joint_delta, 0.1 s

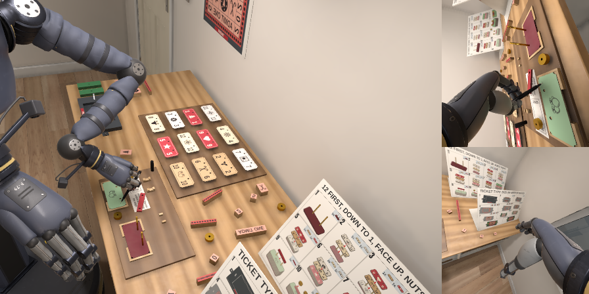R joints 72 44 -49 108 55 -97 47, 572 -214 407, 0 0 -100, 100 0 0, 96, tips 15 -12 123, 21 106 124, 4 106 125, -13 107 122, -28 104 102. L joints 48 39 -106 119 -5 -103 68, 388 210 69, 14 63 -77, -98 21 0, 5, tips 15 -37 124, 24 -57 126, 6 -57 125, -9 -40 59, -20 -38 57. Torso joints 791. Base. Camera 880 -425 882, -24 73 -64, 92 39 10

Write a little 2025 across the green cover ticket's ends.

L500507499502498504500495t502480492i498510496m499511495r500500500l501500500 B500500500
